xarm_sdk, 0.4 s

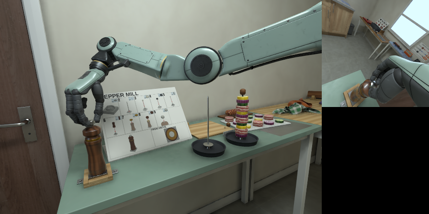R 812 134 205, 0 0 -100, 23 97 0, 19, tips 19 33 149, 31 72 150, 8 71 150, -14 49 80. Base. Camera 404 488 325, 40 -90 -19, -92 -39 -6
arm.set_servo_cartesian([811.8, 134.4, 204.9, -180.0, -0.2, 166.7])
arm.set_gripper_position(140)
arm.move_thumb(19.1, 33.3, 148.7)
arm.move_index(31.2, 71.9, 150.1)
arm.move_middle(7.8, 71.0, 150.2)
arm.move_ring(-13.5, 48.7, 79.7)
base.move(0.0, 0.0, 0.0)

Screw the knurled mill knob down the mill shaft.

arm.set_servo_cartesian([811.9, 134.2, 204.6, -180.0, -0.2, 166.7])
arm.set_gripper_position(5)
arm.move_thumb(21.4, 57.6, 142.1)
arm.move_index(29.1, 58.7, 146.5)
arm.move_middle(7.8, 62.2, 146.0)
arm.move_ring(-13.5, 48.7, 76.2)
